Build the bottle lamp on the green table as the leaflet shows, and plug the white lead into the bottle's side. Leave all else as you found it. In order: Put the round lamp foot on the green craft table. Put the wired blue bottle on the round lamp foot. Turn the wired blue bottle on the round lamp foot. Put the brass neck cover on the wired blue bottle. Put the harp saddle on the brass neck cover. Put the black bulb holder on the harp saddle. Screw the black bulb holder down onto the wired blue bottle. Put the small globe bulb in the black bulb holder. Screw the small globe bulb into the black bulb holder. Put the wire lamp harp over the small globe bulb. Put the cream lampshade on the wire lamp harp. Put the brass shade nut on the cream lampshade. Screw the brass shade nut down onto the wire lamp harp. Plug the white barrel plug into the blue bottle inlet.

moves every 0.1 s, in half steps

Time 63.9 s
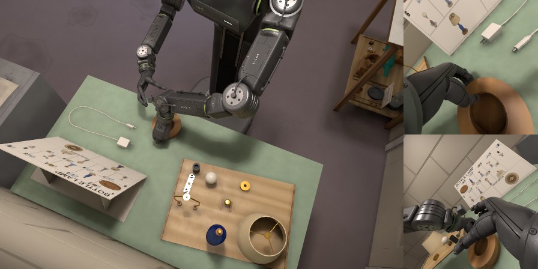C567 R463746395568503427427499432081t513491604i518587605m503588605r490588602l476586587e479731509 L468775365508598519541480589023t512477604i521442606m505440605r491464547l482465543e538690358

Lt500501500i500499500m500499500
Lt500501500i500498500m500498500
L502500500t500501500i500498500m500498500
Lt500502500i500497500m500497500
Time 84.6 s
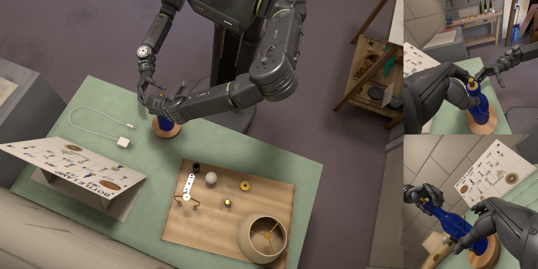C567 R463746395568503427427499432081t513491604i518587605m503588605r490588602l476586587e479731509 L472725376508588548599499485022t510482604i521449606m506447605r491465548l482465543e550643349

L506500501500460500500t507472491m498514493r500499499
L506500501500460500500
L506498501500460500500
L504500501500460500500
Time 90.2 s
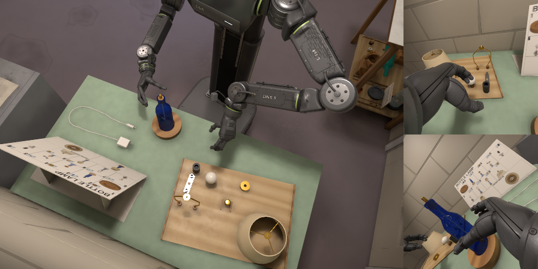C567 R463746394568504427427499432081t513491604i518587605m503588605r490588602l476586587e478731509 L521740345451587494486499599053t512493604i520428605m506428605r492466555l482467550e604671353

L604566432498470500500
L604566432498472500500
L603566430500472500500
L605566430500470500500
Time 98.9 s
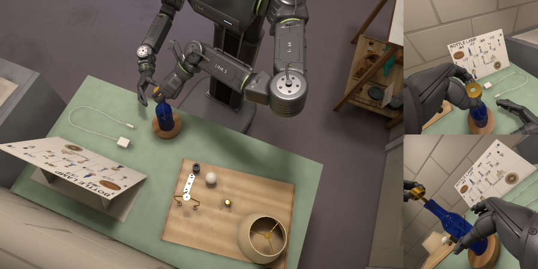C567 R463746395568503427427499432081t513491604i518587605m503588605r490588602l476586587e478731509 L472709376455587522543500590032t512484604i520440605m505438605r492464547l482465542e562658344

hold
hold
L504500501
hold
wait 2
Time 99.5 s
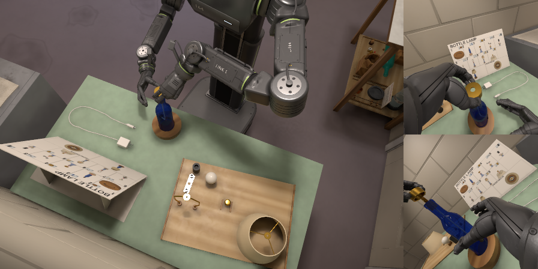C567 R463746395568503427427499432081t513491604i518587605m503588605r490588602l476586587e478731509 L473710376455587522543500590033t512484604i520439605m505438605r492464547l482465542e562658344

hold
L500502500
L500506498498500500500
L499510496
L500510498
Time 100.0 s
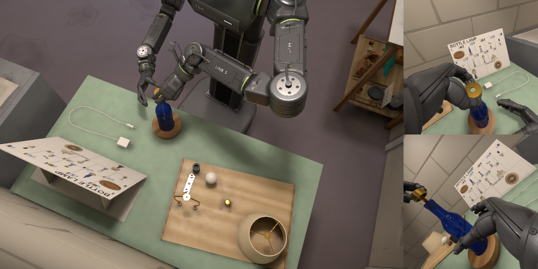C567 R463746395568503427427499432081t513491604i518587605m503588605r490588602l476586587e478731509 L472711376455587521543500590033t512484604i520439605m505438605r492464547l482465542e562658344

L500512500
L502512502
L502512502
L502512502
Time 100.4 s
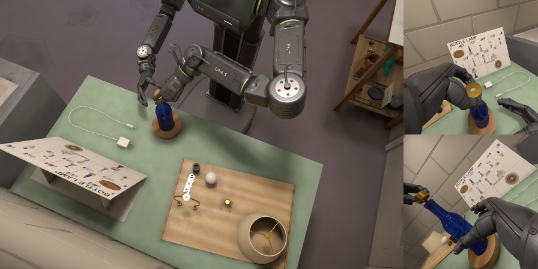C567 R463746395568503427427499432081t513491604i518587605m503588605r490588602l476586587e478731509 L472713376455587521543501590033t512484604i520439605m505438605r492464547l482465542e562660344

L500512502
L500514502
L500514502
L502514502
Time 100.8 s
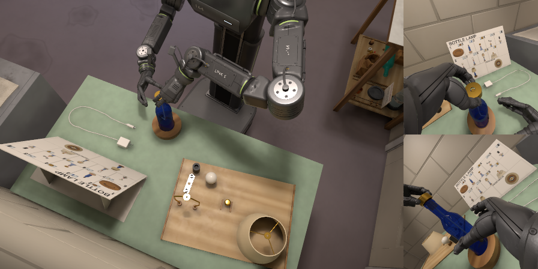C567 R463746395568503427427499432081t513491604i518587605m503588605r490588602l476586587e478731509 L472715376455587521543501590032t512484604i520439605m505438605r492464547l482465542e562662344

L502514502
L502512502
L502512502e496502501
L500512502
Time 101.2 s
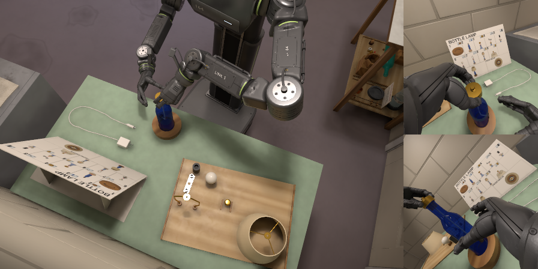C567 R463746394568503427427499432081t513491604i518587605m503588605r490588602l476586587e478731509 L472718376455587521543500590032t512484604i520439605m505438605r492464547l482465542e562663344

L500512502
L500512502
L502508502500500498500
hold
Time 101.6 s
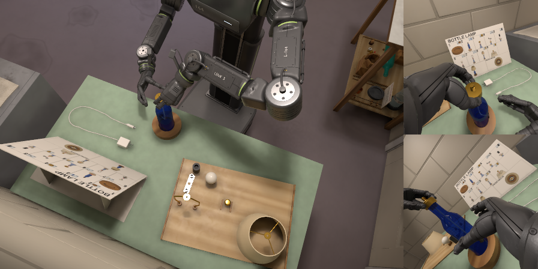C567 R463746395568503427427499432081t513491604i518587605m503588605r490588602l476586587e478731509 L472719376455587521543501590032t513484604i520440605m505439605r492464547l482465542e561664344

L500498502500500500500t500487498i499506499m500506498
L500498500t500486498m500507498
hold
hold
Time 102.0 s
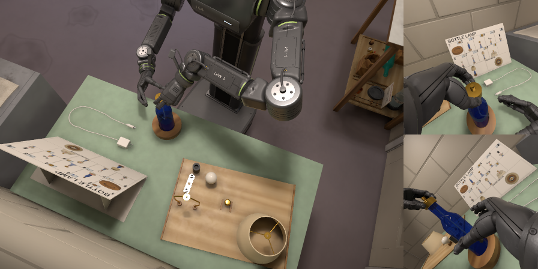C567 R463746394568503427427499432081t513491604i518587605m503588605r490588602l476586587e478731509 L472719376455587521543500590032t512484604i519440605m505439605r492464547l482465542e561664344

hold
hold
Lt500488498i500505499m500505499
Lt500496500i500502500m500502500
Lt500501500i500499500m500499500
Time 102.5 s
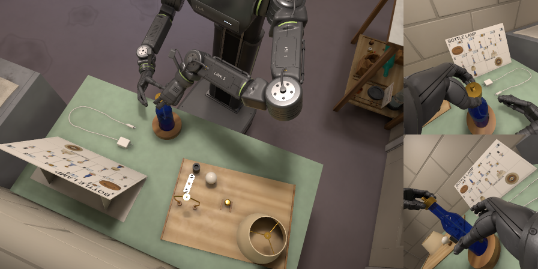C567 R463746395568503427427499432081t513491604i518587605m503588605r490588602l476586587e478731509 L472719376455587521543500590033t512485605i520439605m505439605r492464547l482465542e561664344

Lt500501500m500499500
Lt500501500i500498500m500498500
Lt500502500i500497500m500497500
Lt500504500i500494500m500495500r500500501l500500501
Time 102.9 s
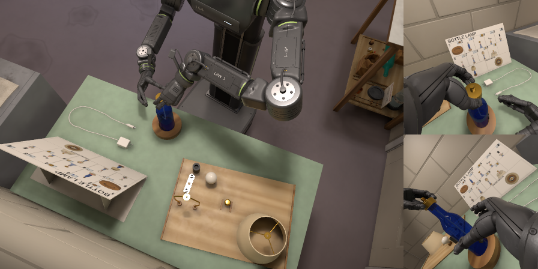C567 R463746395568503427427499432081t513491604i518587605m503588605r490588602l476586587e478731509 L472719376455587521543500590038t512487605i520437605m505437605r492464547l482465542e561664344

Lt500509499i500491500m500491500r500501503l500501503
Lt500509499i500492500r500503504l501503503
Lt500505500r500501505l500501503
Lt501500500
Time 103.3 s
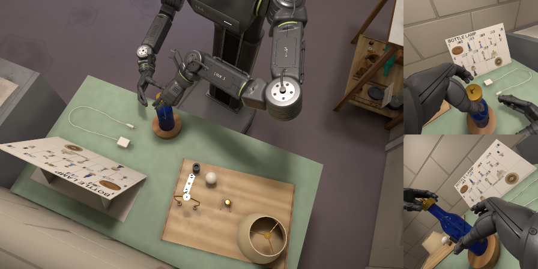C567 R463746394568503427427499432081t513491604i518587605m503588605r490588602l476586587e478731509 L472719376455587521543501590055t512496604i520428605m505428605r492466551l482467546e561664344

Lt500498500r500501503l500500502
L502498502t500498500r500500502
L510480498r500500502
L517462493500498498500t500496500i500503500m500502500r500499502l501500503
L523462484497492496500t500491500i500508500m500508500
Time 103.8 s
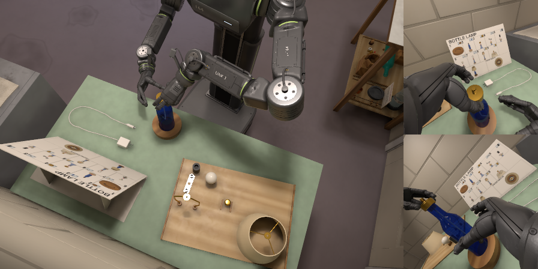C567 R463746394568503427427499432081t513491604i518587605m503588605r490588602l476586587e478731509 L473717375455587521543500590053t513494604i520428605m505428605r492466554l482467548e563662344

L528478475497482492500t500487500i500512500m500512500r500500501e512464498
L530506466496472491500t500497500i500502500m500501500e494460501
L531530456496464487500t501492499i500504500m500503499r500500499l500500499e476458504
L530546452495460485500t500499500i500503500m500504500r500501500l500501500e465462506
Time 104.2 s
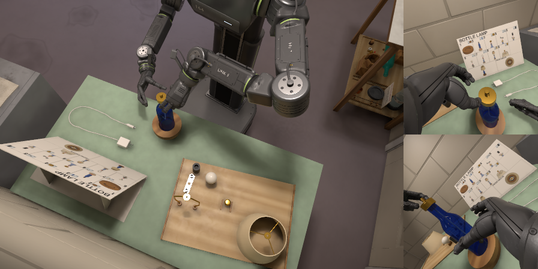C567 R463746395568503427427499432081t513491604i518587605m503588605r490588602l476586587e478732509 L478716370457589514531500595037t513485604i520436605m505435605r492466555l482467550e563656344

L530552450495458483500t500497500m500505500r500501500l500501500e459472508
L531554450495458483500t500501500i501500500m500499500r500500501l500500501e457472508
L531554448497458482500t500493499i500503499m500502499r500499499l500499499e457486510
L531554448499458484500t500500501i500501500m500501500r500499500l500499500e459482509
